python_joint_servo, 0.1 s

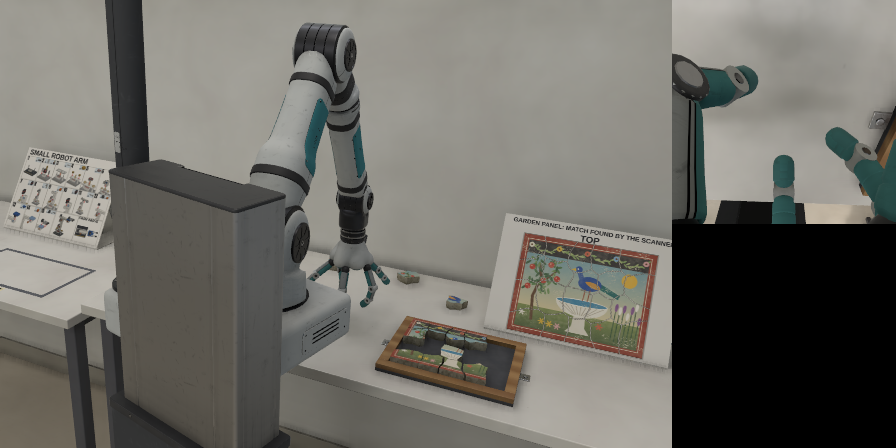R joints -15 30 121 -1 29 141, 488 115 78, 0 -1 -100, -58 -82 0, 68, tips 0 -42 147, 112 -36 129, 24 34 146, -25 34 146, -112 -37 129. Torso joints 715. Base. Camera -648 -639 746, 77 55 -33, 59 -80 5
arm.servo_j([-0.264, 0.532, 2.109, -0.016, 0.498, 2.467])
arm.gripper.move(0.068)
arm.move_thumb(0.000, -0.042, 0.147)
arm.move_index(0.112, -0.036, 0.129)
arm.move_middle(0.024, 0.034, 0.146)
arm.move_ring(-0.025, 0.034, 0.146)
arm.move_little(-0.112, -0.037, 0.129)
torso.move(0.715)
base.move(0.000, 0.000, 0.000)

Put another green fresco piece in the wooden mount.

arm.servo_j([-0.387, 0.533, 2.110, -0.001, 0.498, 2.357])
arm.move_little(-0.113, -0.037, 0.129)
base.move(0.000, 0.000, 0.001)
